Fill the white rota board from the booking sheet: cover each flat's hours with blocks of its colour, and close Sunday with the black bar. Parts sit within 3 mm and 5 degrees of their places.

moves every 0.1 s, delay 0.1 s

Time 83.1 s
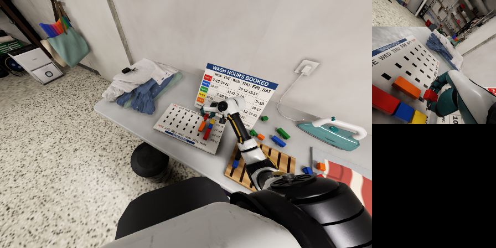C555 R539652376494598520412486546019t514528624i524561626m507563625r490543556l478541551e578621281 E483552

R499505499
R499504499
R499504499
R499504498
R499503499t504518495
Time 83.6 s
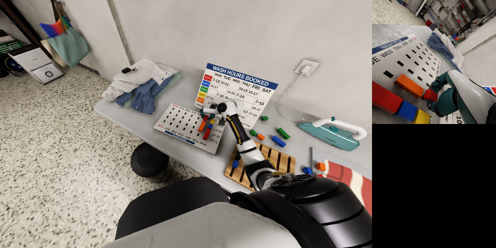C555 R539656376495598520412486546019t514528624i524561626m507563625r490543556l478541551e577622280 E483552

R500503499
R501501500501500498500
R503500500501500495500
R500499500501500491500
R497500499502500488500
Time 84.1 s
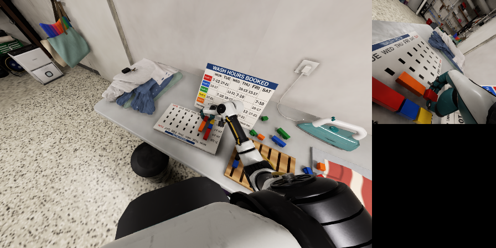C555 R540658376497598521412488546019t515528624i524562626m507563625r490543556l478541551e576623280 E483552

R495502498501501489500
R496503498500501493500
R498504499t501518494
R498504499
R498503499
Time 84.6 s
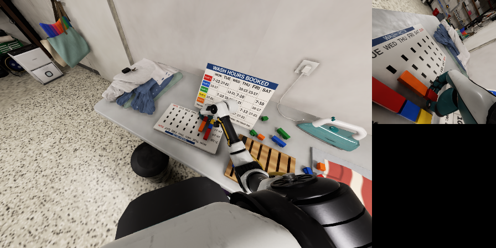C555 R539659376510597522411499546019t516528624i524562626m507563626r490543556l478541551e568625280 E483552

hold
R499499498
hold
R499499499500500499500
hold
